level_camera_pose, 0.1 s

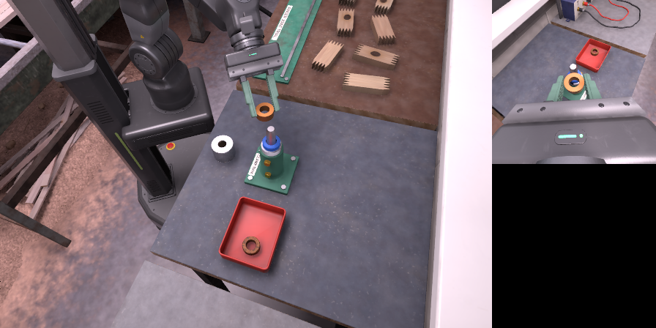R -4 488 437, 20 62 -76, -97 0 -25, 38. Camera 674, -7 85 53, 100 9 0
R499622359520562424403500475038

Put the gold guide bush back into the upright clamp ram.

R501618352519561423403500475028
